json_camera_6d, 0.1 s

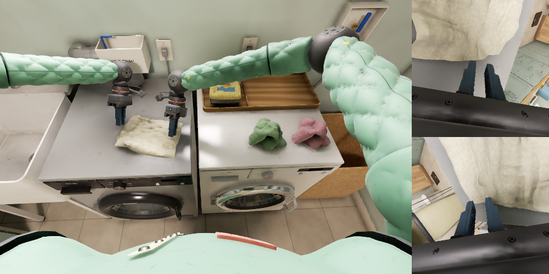R -140 -16 811, -17 95 27, 19 -23 95, 18. L -369 -63 841, -13 96 26, -13 25 -96, 16. Base. Head 0 56. Camera 722, 0 -55 -83
{"right": {"position": [-0.140, -0.016, 0.811], "rotation": [-0.966, -0.217, 0.141, 0.191, -0.233, 0.953], "gripper": 0.018}, "left": {"position": [-0.369, -0.063, 0.841], "rotation": [0.983, 0.158, -0.098, -0.135, 0.246, -0.960], "gripper": 0.016}, "base": [0.000, 0.000, 0.000], "head": [0.001, 0.977]}

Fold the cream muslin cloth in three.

{"right": {"position": [-0.135, -0.028, 0.819], "rotation": [-0.951, -0.258, 0.170, 0.229, -0.223, 0.948], "gripper": 0.018}, "left": {"position": [-0.368, -0.075, 0.848], "rotation": [0.999, 0.047, -0.013, -0.026, 0.271, -0.962], "gripper": 0.019}, "base": [0.000, 0.000, 0.000], "head": [0.001, 0.977]}
